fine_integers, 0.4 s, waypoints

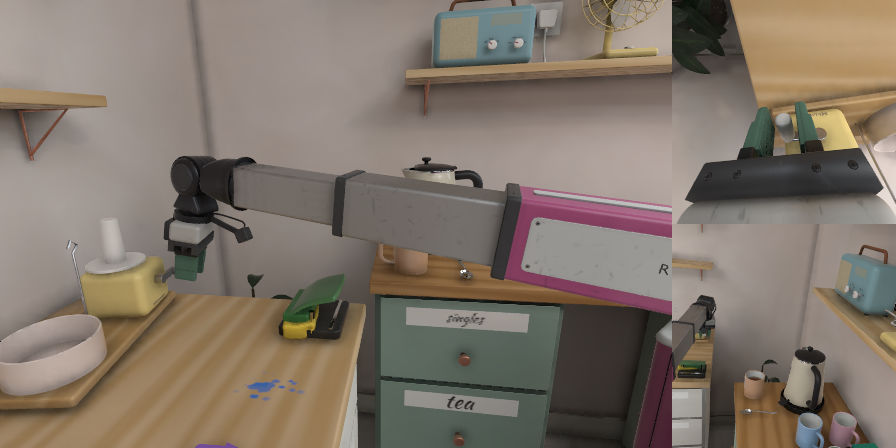R 444 -788 75, 17 -12 -98, 56 83 0, 29. Camera 587 -75 342, -54 -80 -27, -82 57 -3
44447,-78831,7542,8654,28079,-902,2865

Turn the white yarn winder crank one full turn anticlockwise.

44408,-78774,7742,8656,28078,-905,1565
